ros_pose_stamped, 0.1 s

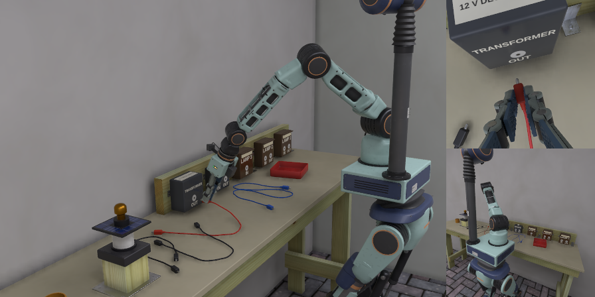R 517 379 69, 45 4 -89, 10 -99 1, 13. Base. Camera -610 1681 704, 61 -75 -26, -78 -62 -3
pose: {position: {x: 0.5175, y: 0.3793, z: 0.0686}, orientation: {x: -0.971, y: -0.051, z: -0.234, w: 0.006}}
gripper: {position: 0.0127}
base: {forward: 0.0000, left: 0.0000, turn_left: 0.000}

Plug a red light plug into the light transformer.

pose: {position: {x: 0.5232, y: 0.3775, z: 0.0696}, orientation: {x: -0.971, y: -0.051, z: -0.234, w: 0.006}}
gripper: {position: 0.0000}
base: {forward: -0.0001, left: 0.0001, turn_left: 0.000}
